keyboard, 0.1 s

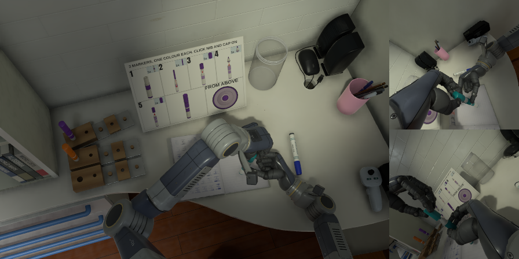R 173 1036 329, -100 -4 6, 6 -1 100, 12, tips 15 31 124, 23 59 125, 7 58 125, -10 42 56, -22 42 51. L 170 956 330, -2 100 -1, -89 -2 -45, 9, tips 16 -33 124, 26 -57 126, 6 -56 125, -10 -43 56, -22 -42 51. Base. Camera 1132, 1 92 39, 100 -1 0

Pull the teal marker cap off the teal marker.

R> x12 L> r3 x9 thumb 0 4 1 index 1 -2 0 middle 0 -2 0
